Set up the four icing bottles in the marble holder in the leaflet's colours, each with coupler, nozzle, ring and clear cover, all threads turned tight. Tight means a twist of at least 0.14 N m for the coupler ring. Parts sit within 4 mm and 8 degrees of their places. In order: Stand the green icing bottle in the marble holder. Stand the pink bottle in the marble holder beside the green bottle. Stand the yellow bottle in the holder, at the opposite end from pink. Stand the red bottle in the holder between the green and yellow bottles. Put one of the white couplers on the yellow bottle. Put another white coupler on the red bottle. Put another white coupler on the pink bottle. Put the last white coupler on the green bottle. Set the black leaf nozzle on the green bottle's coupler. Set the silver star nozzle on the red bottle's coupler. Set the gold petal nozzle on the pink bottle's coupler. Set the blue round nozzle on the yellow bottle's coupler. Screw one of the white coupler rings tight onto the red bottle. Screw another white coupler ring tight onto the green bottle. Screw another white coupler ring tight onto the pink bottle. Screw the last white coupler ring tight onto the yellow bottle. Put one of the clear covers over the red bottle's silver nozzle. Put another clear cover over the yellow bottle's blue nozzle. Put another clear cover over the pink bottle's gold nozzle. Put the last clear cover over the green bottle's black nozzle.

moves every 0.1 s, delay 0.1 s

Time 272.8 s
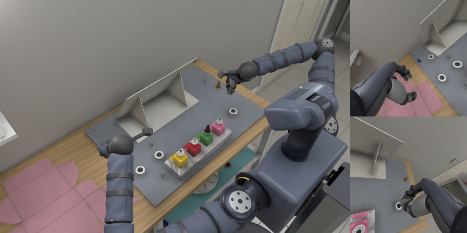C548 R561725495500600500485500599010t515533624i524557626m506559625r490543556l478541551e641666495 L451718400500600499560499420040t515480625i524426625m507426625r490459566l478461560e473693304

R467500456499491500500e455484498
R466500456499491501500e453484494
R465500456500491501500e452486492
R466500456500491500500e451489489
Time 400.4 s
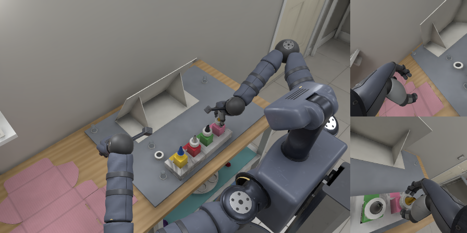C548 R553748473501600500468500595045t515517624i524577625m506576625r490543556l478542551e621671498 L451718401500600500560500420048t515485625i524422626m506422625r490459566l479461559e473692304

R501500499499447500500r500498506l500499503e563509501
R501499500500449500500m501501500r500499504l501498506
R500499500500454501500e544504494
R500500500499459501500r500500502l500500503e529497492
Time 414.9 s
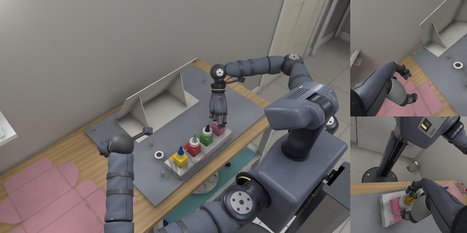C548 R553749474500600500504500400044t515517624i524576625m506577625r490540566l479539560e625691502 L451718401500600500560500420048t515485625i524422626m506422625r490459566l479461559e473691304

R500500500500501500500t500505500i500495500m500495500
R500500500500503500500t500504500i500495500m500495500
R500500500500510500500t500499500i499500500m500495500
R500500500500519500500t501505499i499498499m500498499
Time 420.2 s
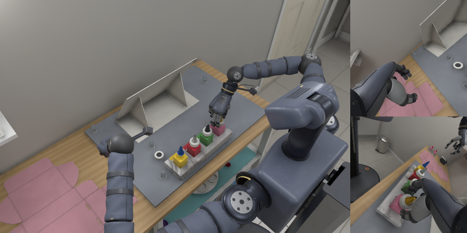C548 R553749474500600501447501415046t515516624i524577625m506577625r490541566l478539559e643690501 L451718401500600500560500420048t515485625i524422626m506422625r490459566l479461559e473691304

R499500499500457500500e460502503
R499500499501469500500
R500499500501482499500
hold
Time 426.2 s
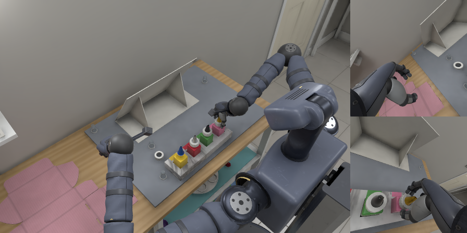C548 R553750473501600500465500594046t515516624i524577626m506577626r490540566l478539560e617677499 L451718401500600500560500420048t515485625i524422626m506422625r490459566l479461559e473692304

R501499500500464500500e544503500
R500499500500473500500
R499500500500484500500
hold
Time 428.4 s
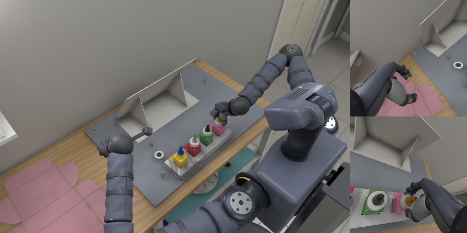C548 R552750473500600500469500595031t504524623i525568625m507572625r490540558l479539553e619678500 L451718401500600500560500420048t515485625i524422626m506422625r490459566l479461559e473692304

Rt500499500i500501500m500501500l500500501
Rt500498500i500502500m500502500
R501499500t500497500i500503500m500503500
R501494500t500496500i500503500m500504500
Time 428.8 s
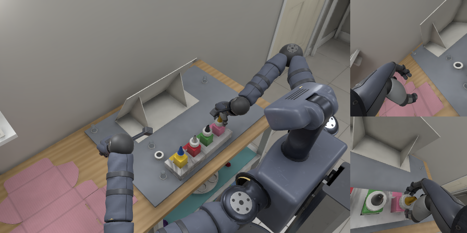C548 R553750473500600500470500595036t504521623i526571625m507574626r490540560l479539554e619678500 L451718401500600500560500420048t515485625i524422626m506422625r490459566l479461559e473692304

R500486500t505491501i499511500m500509500r500500502l500500502e502489497
R500475499t508492501i498509500m500505500e505483496
R499466499500499500500t508495501r500500502e509481495
R497467498500491500500t506499501i499501500r500500502l501500502
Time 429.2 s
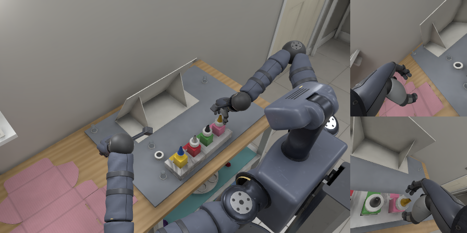C548 R553739473500600500470500595053t511512624i524581625m507581626r490540562l478539556e622671498 L451718401500600500560500420048t515485625i524422626m506422625r490459566l479461559e473691304

R492473496500483500500r500500502
R479482491500477500500r500500502l500500502
R466489486500475500500r500500502l500500502
R456495482500476500500e474497497
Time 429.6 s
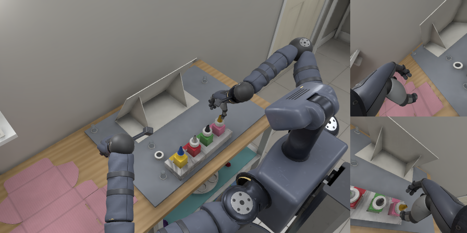C548 R546731470500600500445500584053t514513625i524581625m507581626r490540564l479539558e625669498 L451717401500600500560500420048t515485625i524422626m506422625r490459566l479461559e473692304

R452499480500478500500r500500502l500500501e467498496
R452501479500477501500e466502495
R452502479500475501500e469506496
R453503480500474501500e469508495
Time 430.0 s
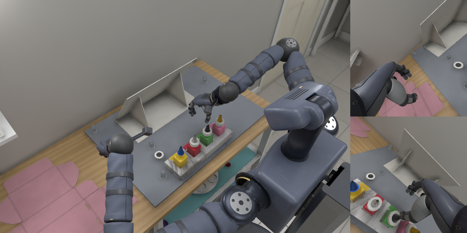C548 R526730461501600500419500559053t514513625i524581625m507581626r490540566l478539559e611668496 L451718401500600500560500420048t515485625i524422626m506422625r490459566l479461559e473691304

R453503480500473501500t501500500e469509494
R452504480500473501500e469511493
R452505480499473501500e468514491
R456509481499473501500
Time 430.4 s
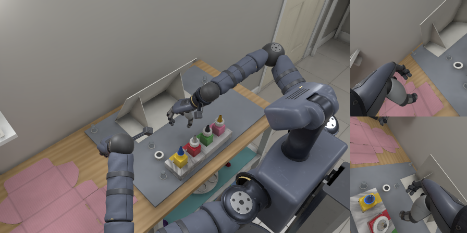C548 R502732451501600500402501517053t515513625i524581625m507581626r490540566l478539559e594673491 L451718401500600500560500420048t515485625i524422626m506422625r490459566l479461559e473692304

R461514483500472501500
R468522486500472501500
R474529490500472501500
R481536493500472501500
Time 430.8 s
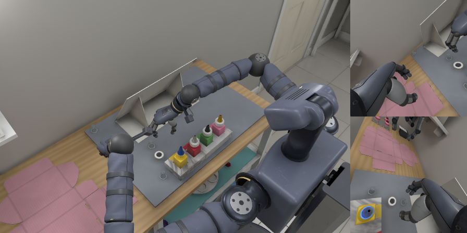C548 R489739445500600500402501480053t515513625i524581625m507581626r490540566l478539559e584681488 L451718401500600500560500420048t515485625i524422626m506422625r490459566l479461559e473692304

R487542495499473501500
R494542497499476500500
R499538499500480500500e494532494
R500527500501486501500e496521495
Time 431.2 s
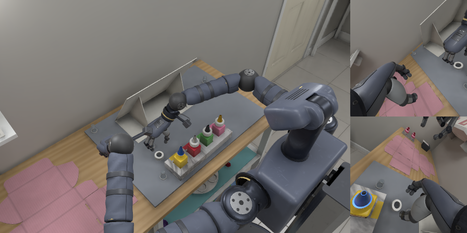C548 R484756443501600499417500445053t515513625i524581625m507581626r490540566l478539559e578699485 L451718401500600500560500420048t515485625i524422626m506422625r490459566l479461559e473692304

R500517500500491501500e499513497
Re498507498
R501502500
hold
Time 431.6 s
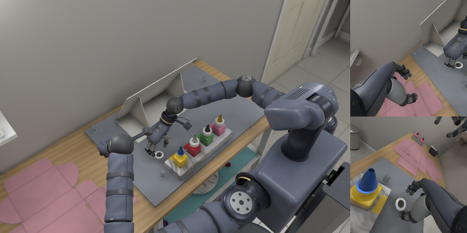C548 R484763443500600499424499436053t515513625i524581625m507581626r490540566l478539559e576706484 L451718401500600500560500420048t515485625i524422626m506422625r490459566l479461559e473691304

hold
R500505500501500500500m499499500
R500512500t500506499i500497500m499496499r500501499
R500519500t500502500i500498500m500498500r500501500
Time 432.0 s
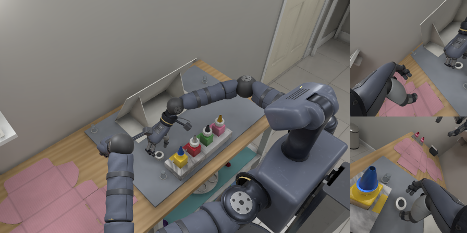C548 R484765443500600500423500436051t515514625i524580625m506579626r490540566l478539559e576707483 L451718401500600500560500420048t515485625i524422626m506422625r490459566l479461559e473691304

R500522500t500507499i499496500m500496499r500500499
R500519500t500499500i500499500m500501500r500500501
R500514500t500498500i500501500
R500507500i500501500
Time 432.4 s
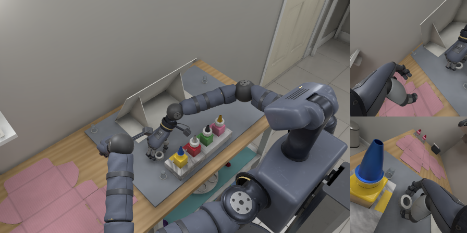C548 R484773443500600500423500436046t515517624i524578625m506578625r490540566l478539559e576711482 L451718401500600500560500420048t515485625i524422626m506422625r490459566l479461559e473691304

hold
hold
Rt500505500i500496500m500496500
Ri500495500m500495500
Rt500505500i500495500m500495500
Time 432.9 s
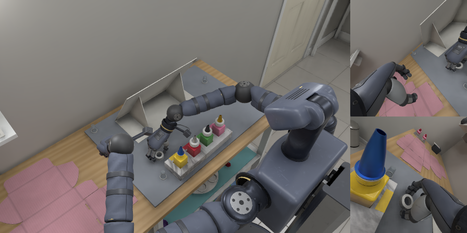C548 R484774443500600500423500436044t515517624i523577625m506577625r490540567l478539559e576712482 L451718401500600500560500420048t515485625i524422626m506422625r490459566l479461559e473691304

Rt500504500i500495500m500495500
Rt500504500i500495500m500495500
Rt500499500i500495500m500498500
Rt500506499i500497499m500498499r500500499
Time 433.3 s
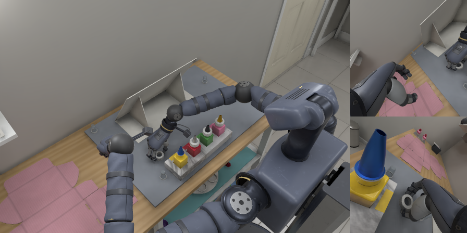C548 R484774443500600500423500436036t515520625i524571626m506572626r490540567l478539559e576712482 L451718401500600500560500420048t515485625i524422626m506422625r490459566l479461559e473691304

Rt501518496i499494498m500493497r500500497l501501498
Rt502529492i499489497m500489496
Rt503528492i498487497m500487496r500500497l501501497
R500499500t502528491i498486496m499486495r500500497
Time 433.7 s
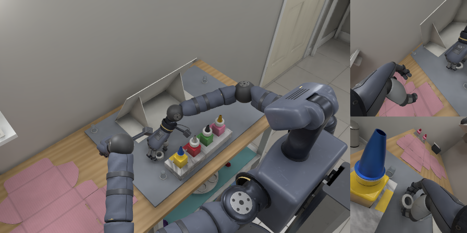C548 R484774443500600500423500436033t515523624i524571625m506571625r491540564l479540557e576712482 L451718401500600500560500420048t515485625i524422626m506422625r490459566l479461559e473691304

R500494500l500500498
R500485500500499500500r499500497l500500498e499489502
R500473500500496500500t502527492l500500498e498484502
R501461500500493500500r500500497l500501498e498482502
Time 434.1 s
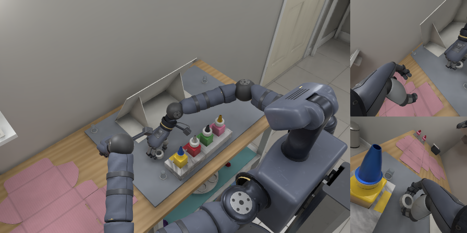C548 R484769443500600500424500435033t515523624i523571625m505571625r490540560l479540554e576710483 L451718401500600500560500420048t515485625i524422626m506422625r490459566l479461559e473692304

R503453499500490500500e499480502
R507449496500488500500r500501498l500501498e499477502
R513449492500487499500e500477502
R520453488500486499500e504480504
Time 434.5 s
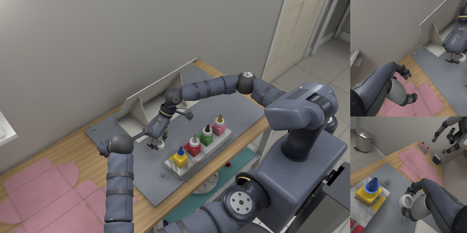C548 R486749442499600500436500424033t515523624i523570625m505571625r490541558l478541552e576701484 L451718401500600500560500420048t515485625i524422626m506422625r490459566l479461559e473692304

R529461483500485500500r500501499e509482507
R536471479500486500500e514486510
R538481479499487499500e515492510
R535490480499488499500r499501499l500500499
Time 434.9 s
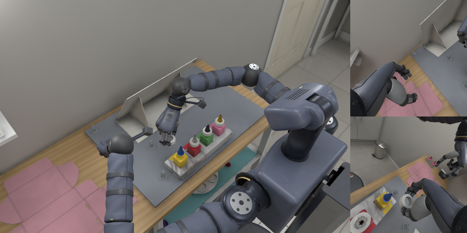C548 R499733434499600501453500412033t515523624i523570625m505571625r490542557l478542551e580693487 L451718401500600500560500420048t515485625i524422626m506422625r490459566l479461559e473692304

R523500486500490499500
R510506493500493499500
R503507497499496499500
hold
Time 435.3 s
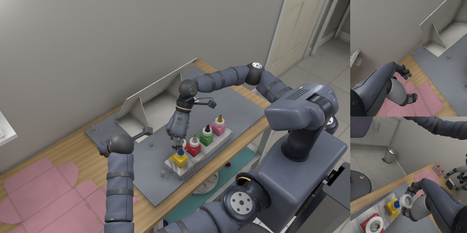C548 R508733429500600500466500406033t515523624i523570625m505571625r489542556l478542551e583694489 L451718401500600500560500420048t515485625i524422626m506422625r490459566l479461559e473692304

hold
hold
R500505500
R500511500
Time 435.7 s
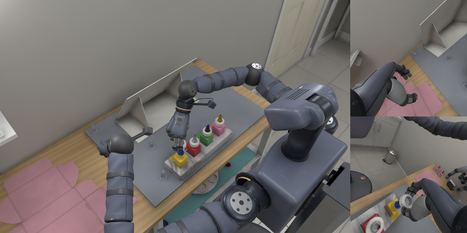C548 R508734429500600500466500406033t515523624i523570625m505571625r489542556l478542551e583694489 L451718401500600500560500420048t515485625i524422626m506422625r490459566l479461559e473692304

R500515501
R500517501499500500500
R501517500
R501516500
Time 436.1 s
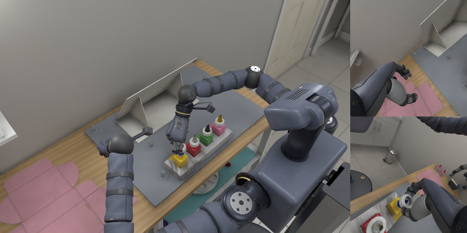C548 R508741429500600499466499406033t515523624i523570625m505571625r489542556l478542551e583698489 L451718401500600500560500420048t515485625i524422626m506422625r490459566l479461559e473692304

R500514500
R500512500
R500510500
R500508500e500500500
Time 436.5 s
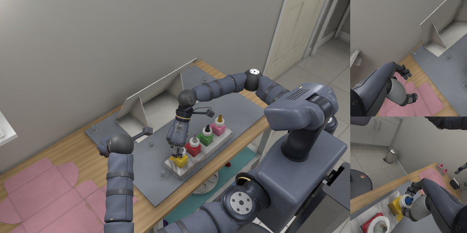C548 R508747429500600499466499406033t515523624i523570625m505571625r489542556l478542551e583702489 L451718401500600500560500420048t515485625i524422626m506422625r490459566l479461559e473692304

R500504500
Rt501527491i499486497r500501500
hold
hold
R500502500500510500500
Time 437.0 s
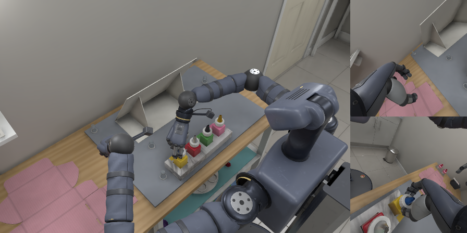C548 R508748429500600499466499406033t515523624i524570625m505571625r490543556l478542551e583702489 L451718401500600500560500420048t515485625i524422626m506422625r490459566l479461559e473692304

R500502500500521500500
R501502501500530500500e515479510
R500502501500535500500
R500502501500537500500
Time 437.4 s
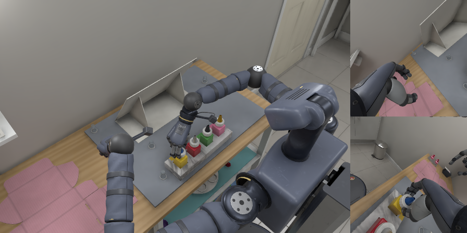C548 R508748429500600499442499419033t514523624i524570625m506571625r490543556l478542551e587697492 L451718401500600500560500420048t515485625i524422626m506422625r490459566l479461559e473691304

R501502500500537500500e506484502
R501503500500537500500e501509501
R500502501500537499500e494528498 Le500500499
R500503501500542499500
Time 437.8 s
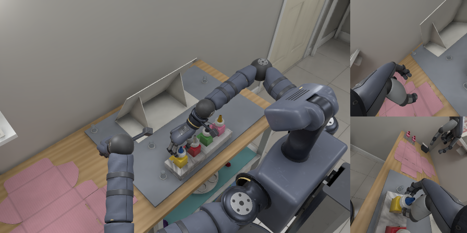C548 R508748429499600499408499461032t513523624i524570625m506571625r490543556l478542551e590692493 L451718401500600500560500420048t515485625i524422626m506422625r490459566l479461559e473692304

R500503501501547500500
R500503500501551500500
R500503500500554499500t504528492m500486496
R500503501500556499500e459504468
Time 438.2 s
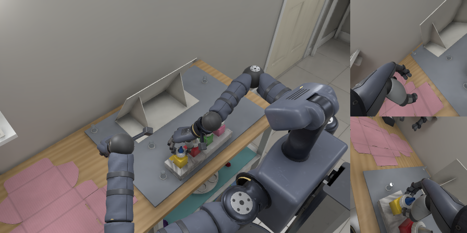C548 R508748429498600499404499528032t514523624i524570625m506571625r490543556l478542551e581698488 L451718401500600500560500420048t515485625i524422626m506422625r490459566l479461559e473692304

R501502500501556499500e458493463
R501502500501556499500e462487461 Le500500500
R501503500501555499500e469489463
R501502500500546499500e476489468
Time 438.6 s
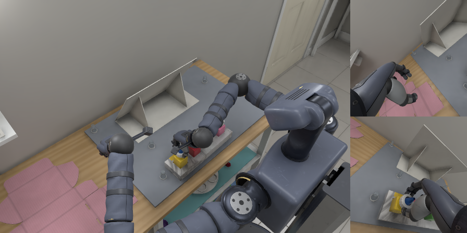C548 R508748429498600500466499594033t515523624i524570625m506571625r490543556l478542551e562695469 L451718401500600500560500420048t515485625i524422626m506422625r490459566l479461559e473692304

R501502500500534499500e486487479
R501502500500520499500
Re497497495
hold
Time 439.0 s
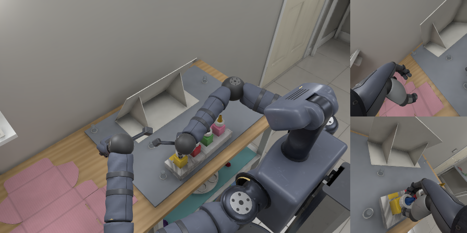C548 R508748429499600501508499600033t515523624i524570625m506571625r490543556l478542551e558691463 L451718401500600500560500420048t515485625i524422626m506422625r490459566l479461559e473692304

hold
Rt502519496i498491498m500491498
R501502500499498500500t500504500i500498500m500498500
R501502500499490499500t500499500i500501500m500501500
